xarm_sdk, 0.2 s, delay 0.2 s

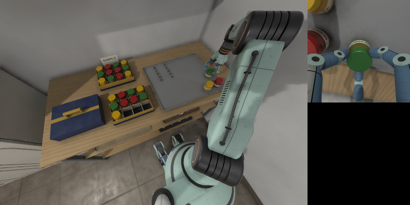R 398 -426 884, -1 0 -100, 96 -27 -1, 40, tips 0 -26 146, 25 14 146, -25 14 146. Base. Camera 37 185 1433, 44 -19 -88, -39 -92 0
arm.set_servo_cartesian([397.8, -426.3, 883.8, -179.4, 0.1, 74.1])
arm.set_gripper_position(237)
arm.move_thumb(0.0, -26.2, 146.2)
arm.move_index(24.8, 14.1, 146.0)
arm.move_middle(-24.8, 14.3, 146.2)
base.move(0.0, 0.0, 0.0)

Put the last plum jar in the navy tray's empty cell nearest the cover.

arm.set_servo_cartesian([397.0, -414.6, 951.4, -179.4, 0.1, 74.1])
arm.set_gripper_position(149)
arm.move_thumb(0.0, -11.7, 140.8)
arm.move_index(6.0, 2.9, 137.7)
arm.move_middle(-5.9, 3.8, 137.8)
